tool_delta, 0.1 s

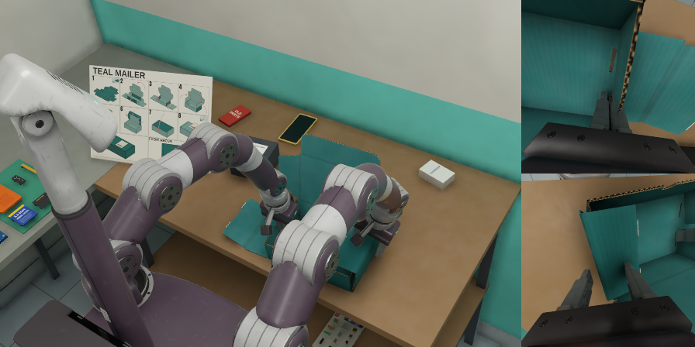R 135 1226 1010, -19 96 21, -81 -27 52, 58. L -71 1294 1139, 10 98 16, -84 0 54, 7. Base. Camera 1311, -8 69 72, 99 11 0

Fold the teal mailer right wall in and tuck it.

R499503517526497497497 L501501505500501500493 B500500500
